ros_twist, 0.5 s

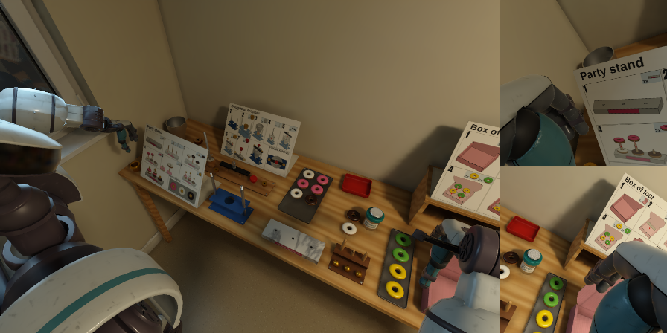R 580 -574 1172, 0 0 -100, 100 0 0, 119, tips 21 -14 152, 30 130 154, 6 130 155. L 436 635 1042, 0 0 -100, -80 -60 -1, 60, tips 22 -21 153, 30 -99 155, 6 -104 154. Base. Camera 101 -418 1775, 53 47 -70, 63 -78 -4

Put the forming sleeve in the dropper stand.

right_twist: {linear: {x: 0.000, y: 0.000, z: 0.000}, angular: {x: 0.00, y: 0.00, z: 0.00}}
right_gripper: {position: 0.119}
right_thumb: {thumb_x: 0.000, thumb_y: 0.000, thumb_z: 0.000}
right_index: {index_x: 0.000, index_y: 0.000, index_z: 0.000}
right_middle: {middle_x: 0.000, middle_y: 0.000, middle_z: 0.000}
left_twist: {linear: {x: -0.022, y: 0.115, z: -0.190}, angular: {x: -0.01, y: 0.00, z: 0.09}}
left_gripper: {position: 0.076}
left_thumb: {thumb_x: -0.001, thumb_y: 0.019, thumb_z: 0.001}
left_index: {index_x: 0.000, index_y: -0.012, index_z: 0.000}
left_middle: {middle_x: 0.000, middle_y: -0.005, middle_z: 0.000}
cmd_vel: {linear: {x: 0.000, y: 0.000}, angular: {z: 0.000}}
